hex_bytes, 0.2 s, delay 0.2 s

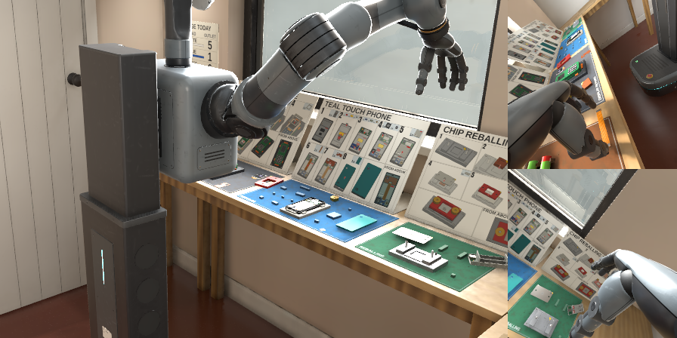R 421 230 1315, 0 100 1, 75 -1 66, 96, tips 17 -13 122, 29 106 123, 6 107 125, -18 107 121. L -303 642 2038, 0 100 1, -82 -1 58, 41, tips 17 -7 124, 27 -86 125, 6 -44 75, -13 -40 67. Base. Camera 667, 1 32 95, 100 -3 0

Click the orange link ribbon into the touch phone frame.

800800800800800800000800800800800800800800800800800800800800800800800800800920800800800800800800800800800800800800800800800
